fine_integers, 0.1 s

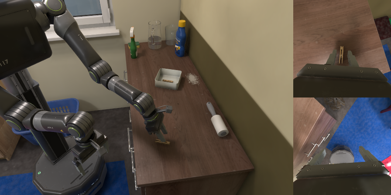R 591 -54 118, 0 0 -100, 0 -100 0, 110. L 712 239 58, 39 16 -91, 39 -92 0, 36. Camera 1019 -239 785, -48 58 -66, 79 61 -4
59051,-5424,11800,31387,30,-2,11000,71221,23860,5822,-29297,-5906,-6466,3598

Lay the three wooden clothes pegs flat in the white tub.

59076,-5430,11776,31390,29,-5,11000,71261,23930,3179,-29298,-5901,-6461,3598
